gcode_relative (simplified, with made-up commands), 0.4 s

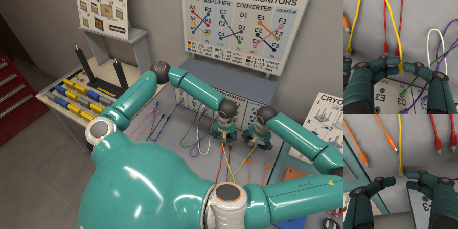R 488 -219 52, 13 2 -99, 13 99 4, 18, tips 0 -18 129, 12 17 131, -12 18 130. L 439 -80 62, 12 5 -99, -37 93 0, 3, tips 0 12 129, 12 -9 130, -12 -9 131. Base. Camera -114 -258 868, 52 43 -74, 55 -83 -10

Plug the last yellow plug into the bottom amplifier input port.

T1 G91 G1 X0.2 Y1.3 Z-20.0 A0.0 B0.0 C0.5 S18.0
T2 G91 G1 X0.0 Y0.0 Z0.0 A0.0 B0.0 C0.0 S0.0
